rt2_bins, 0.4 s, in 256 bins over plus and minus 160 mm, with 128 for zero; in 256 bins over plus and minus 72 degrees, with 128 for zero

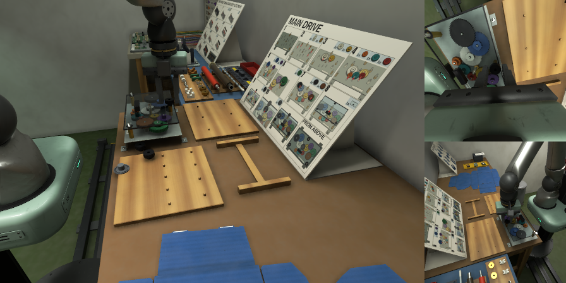R 405 155 83, 0 0 -100, 98 -19 0, 31. Base. Camera 363 -534 362, 19 83 -53, 97 -24 -2

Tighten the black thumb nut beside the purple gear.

0 128 128 128 128 128 128 220 128 128 128
